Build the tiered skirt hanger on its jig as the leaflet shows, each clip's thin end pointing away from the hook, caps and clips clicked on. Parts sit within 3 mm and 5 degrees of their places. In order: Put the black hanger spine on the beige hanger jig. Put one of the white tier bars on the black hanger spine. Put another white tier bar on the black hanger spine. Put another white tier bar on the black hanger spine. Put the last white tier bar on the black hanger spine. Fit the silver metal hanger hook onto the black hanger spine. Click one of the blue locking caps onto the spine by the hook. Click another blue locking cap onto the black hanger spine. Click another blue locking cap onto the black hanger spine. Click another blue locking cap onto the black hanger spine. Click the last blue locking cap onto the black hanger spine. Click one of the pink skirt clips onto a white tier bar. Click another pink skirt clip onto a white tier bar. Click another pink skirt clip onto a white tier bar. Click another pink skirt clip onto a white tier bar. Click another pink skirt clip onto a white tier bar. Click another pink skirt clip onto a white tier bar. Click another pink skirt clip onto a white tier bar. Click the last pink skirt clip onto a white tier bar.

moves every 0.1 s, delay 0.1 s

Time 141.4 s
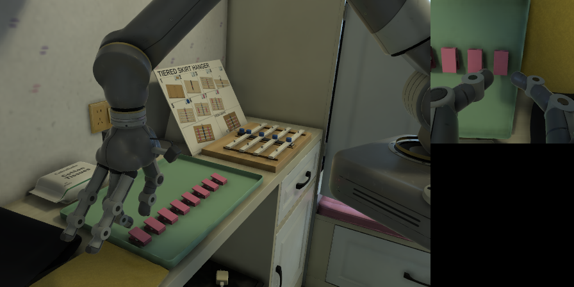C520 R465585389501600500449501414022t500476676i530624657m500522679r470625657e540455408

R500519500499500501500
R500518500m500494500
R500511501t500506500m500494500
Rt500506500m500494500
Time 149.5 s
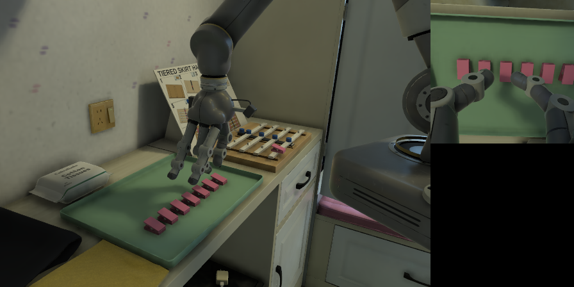C520 R497578431501600499448500414022t500477676i530625657m500522678r470616665e567441419

R467500461
R467500461
R467500461r500505496
R467502461r500505496
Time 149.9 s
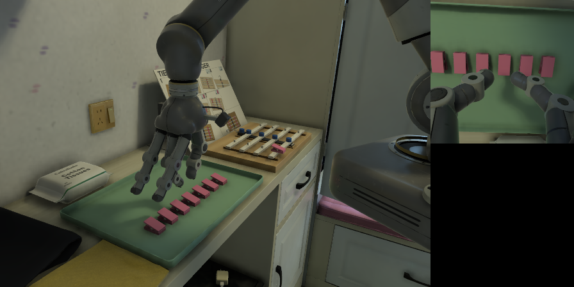C520 R482578413501600499449500414022t500477676i530625657m500522678r470619662e557445416

R469505463r500505496
R475509470501499501500r500504496
R483512479r500503497
R491513490
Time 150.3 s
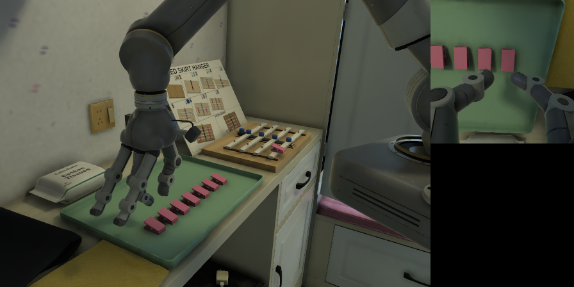C520 R471582399501600501449501414022t500477676i530625657m500522678r470623658e546451412

R497511498
R500506500499500501500
hold
hold
